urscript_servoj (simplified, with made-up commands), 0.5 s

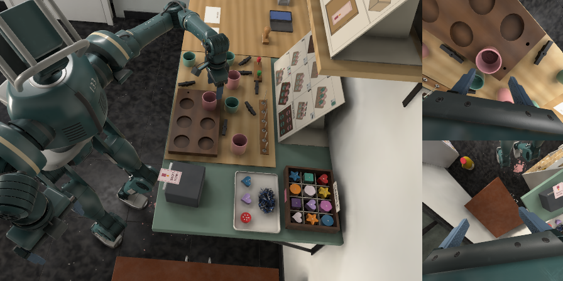R joints -8 131 34 99 -45 101 -151, 356 -323 316, 0 0 -100, 0 100 0, 110. L joints 75 81 -60 115 -86 104 -96, 368 386 107, 1 0 -100, -77 64 -1, 73. Torso joints 370. Base. Camera 719 -362 1031, -23 49 -84, 88 48 4
right: servoj([-0.1358, 2.2950, 0.5866, 1.7342, -0.7830, 1.7599, -2.6293])
right: rq_move(0)
left: servoj([1.3065, 1.4153, -1.0465, 2.0128, -1.4977, 1.8197, -1.6712])
left: rq_move(85)
set_torso([0.370])
set_base([0.000, 0.000, 0.0000])

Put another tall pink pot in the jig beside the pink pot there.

left: servoj([1.2770, 1.4823, -1.0281, 1.7241, -1.5613, 1.8158, -2.0312])
set_base([0.000, 0.000, 0.0001])
